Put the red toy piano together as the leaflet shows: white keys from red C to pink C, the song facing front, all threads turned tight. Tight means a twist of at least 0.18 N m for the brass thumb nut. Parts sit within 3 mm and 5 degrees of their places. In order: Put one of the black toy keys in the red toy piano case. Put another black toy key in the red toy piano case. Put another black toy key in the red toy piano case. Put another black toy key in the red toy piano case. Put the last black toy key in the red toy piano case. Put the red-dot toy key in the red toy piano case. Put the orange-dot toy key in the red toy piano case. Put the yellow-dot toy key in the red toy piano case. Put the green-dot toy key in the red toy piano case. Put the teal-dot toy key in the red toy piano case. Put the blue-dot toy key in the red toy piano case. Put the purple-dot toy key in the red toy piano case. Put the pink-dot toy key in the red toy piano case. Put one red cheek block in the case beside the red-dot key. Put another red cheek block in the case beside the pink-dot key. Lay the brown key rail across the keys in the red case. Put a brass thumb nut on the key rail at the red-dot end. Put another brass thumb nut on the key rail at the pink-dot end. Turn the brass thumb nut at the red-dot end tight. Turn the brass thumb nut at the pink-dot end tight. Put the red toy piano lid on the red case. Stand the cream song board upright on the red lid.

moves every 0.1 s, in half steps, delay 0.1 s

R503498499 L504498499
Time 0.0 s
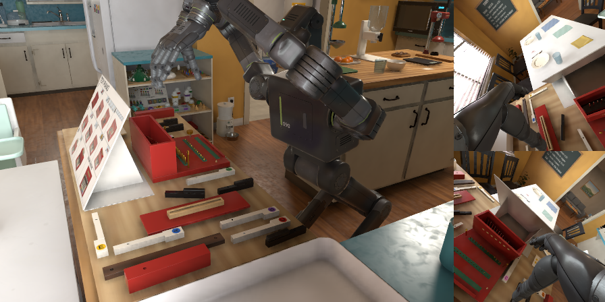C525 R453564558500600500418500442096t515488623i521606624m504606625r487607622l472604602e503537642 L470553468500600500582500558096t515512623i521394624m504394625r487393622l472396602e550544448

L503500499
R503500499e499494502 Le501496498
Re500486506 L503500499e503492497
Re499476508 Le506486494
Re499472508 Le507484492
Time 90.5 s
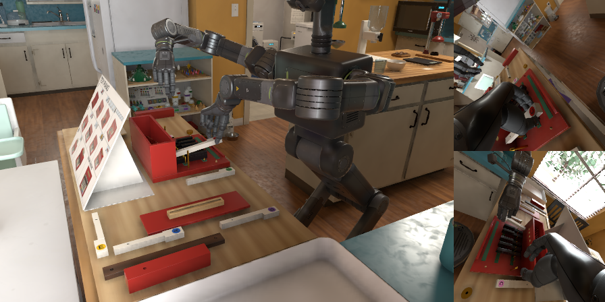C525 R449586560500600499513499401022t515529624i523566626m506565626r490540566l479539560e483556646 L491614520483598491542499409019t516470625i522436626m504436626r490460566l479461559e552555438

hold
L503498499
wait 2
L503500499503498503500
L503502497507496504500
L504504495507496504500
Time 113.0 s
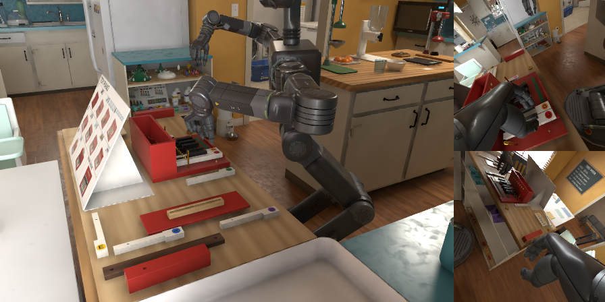C525 R468586679500600500448499415022t515529624i523566626m506565626r490540566l479539560e548556725 L485611514519597514553502415031t515476625i524431625m506430625r490460566l479461559e553567451

L473484388494456504500
L469488388494452504500
L466492389493452506500
L465494391493452506500
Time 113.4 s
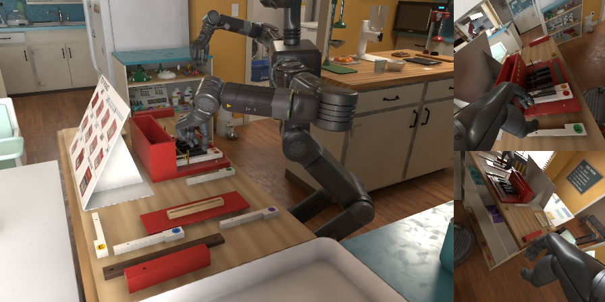C525 R468585679499600500448499415022t515529624i523566626m506565626r490540566l479539560e548556725 L479608491511598516576502435031t515476625i524431625m506430625r490460566l479461559e565565452

L462496392492452503500e510500502
L459496395492452503500
L454500395490452502500
L453500394490450502500
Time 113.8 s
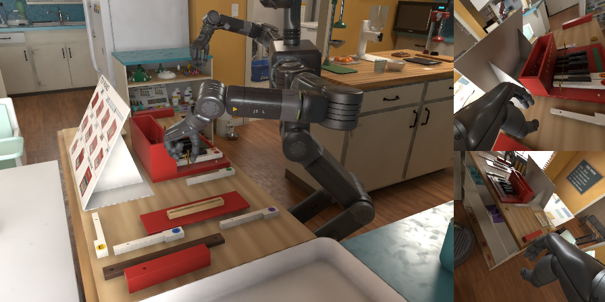C525 R468585679499600500448500415022t515529624i523566626m506565626r490540566l479539560e548556725 L471607469504599514593501464031t515476625i524431625m506430625r490460566l479461559e568565453

L451504397491452500500
L448504398491452500500
L447506402491452500500
L443508400491450500500
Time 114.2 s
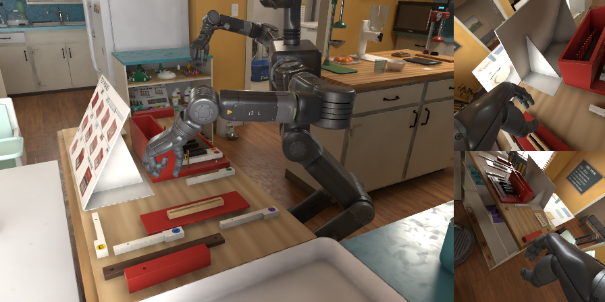C525 R468585678499600500448500415022t515529624i523566626m506565626r490540566l479539560e548556725 L461608447500600509600500497031t515476625i524431625m506430625r490460566l479461559e563564452

L441512404492452498500
L436516406490454498500
L434518409490458498500
L431524412492462498500
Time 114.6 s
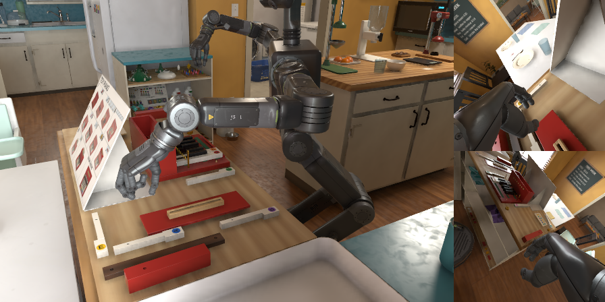C525 R468585678499600500448500415022t515529624i523566626m506565626r490540566l479539560e548556725 L450611427499600503595500530031t515476625i524431625m506430625r490460566l479461559e551566451

L431532417495472497500
L432540424496486498500
L440546439e398520529
L459550461
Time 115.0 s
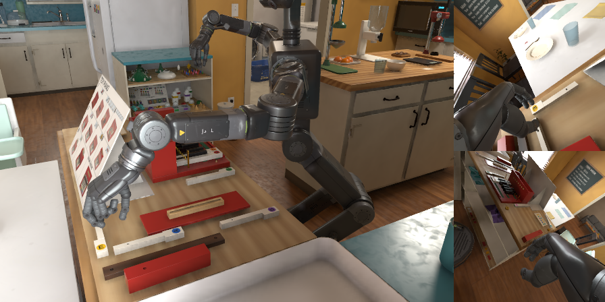C525 R468585678499600500448500415022t515529624i523566626m506565626r490540566l479539560e548556725 L437618410500600501589499545031t515476625i524431625m506430625r490460566l479461559e530571454

L476538480
L491520496
L496504503
hold
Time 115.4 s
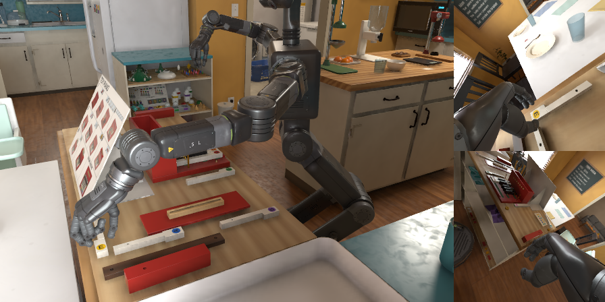C525 R468585678500600500448500415022t515529624i523566626m506565626r490540566l479539560e548556725 L432625406500600501589499545031t515476625i524431625m506430625r490460566l479461559e519574458

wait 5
L501496503
hold
hold
hold
L497512501
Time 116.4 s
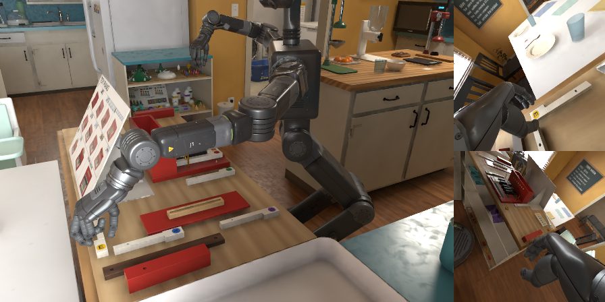C525 R468585678500600500448500415022t515529624i523566626m506565626r490540566l479539560e548556725 L432625406500600500589500545031t515476625i524431625m506430625r490460566l479461559e520574458

L497526501
L497534501
L499528502
L501518503499500502500
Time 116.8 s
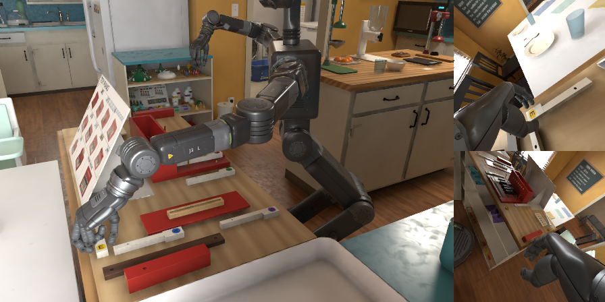C525 R468585678500600500448500415022t515529624i523566626m506565626r490540566l479539560e548556725 L432630406500600500589500545031t515476625i524431625m506430625r490460566l479461559e518576458

hold
L502498501
hold
hold
Lt501491500i497508500m498507500
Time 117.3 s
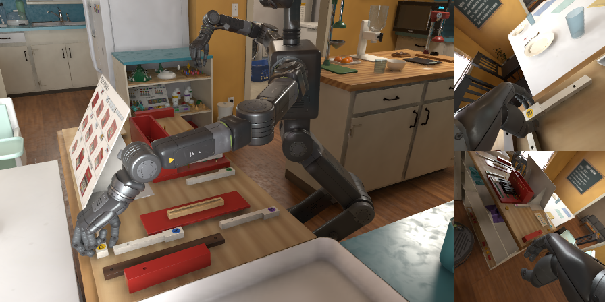C525 R468585678500600500448500415022t515529624i523566626m506565626r490540566l479539560e548556725 L432632406500600500589500545031t515476625i524431625m506430625r490460566l479461559e519577458

hold
Li498507500
Lt501493499i499507500m499504500
Lt501489498i500509499m500506499
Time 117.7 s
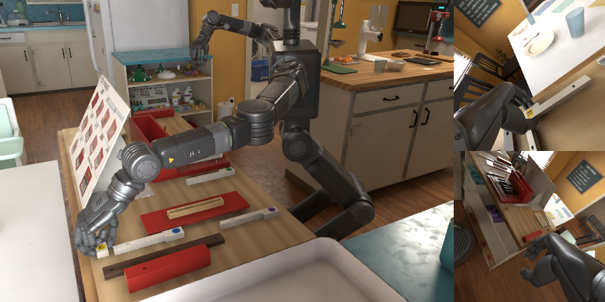C525 R468585678500600500448500415022t515529624i523566626m506565626r490540566l479539560e548556725 L432632406500600500589500545021t515472625i521436626m504436626r490460566l479461559e519577458

Lt502486496i500512497m500508498
Lt502482494i500512496m500508497
Lt502480493i500510496m500508496
Lt502477492m501508495
